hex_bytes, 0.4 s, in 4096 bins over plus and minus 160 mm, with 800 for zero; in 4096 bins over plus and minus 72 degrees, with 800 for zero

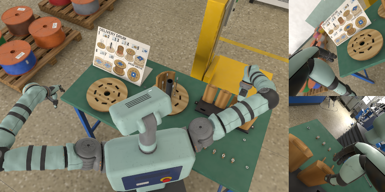R 512 1086 691, 0 100 0, -50 0 -87, 35, tips 13 15 104, 18 63 105, 3 63 105. L -444 943 650, 0 100 0, -16 0 -99, 81, tips 13 10 103, 18 -89 104, 3 -90 105. Base. Camera 1289, -1 82 57, 100 1 0

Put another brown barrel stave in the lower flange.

82580C977800800800907800800800800800800800800800800800800800800800000800800800800800800800800800800800800
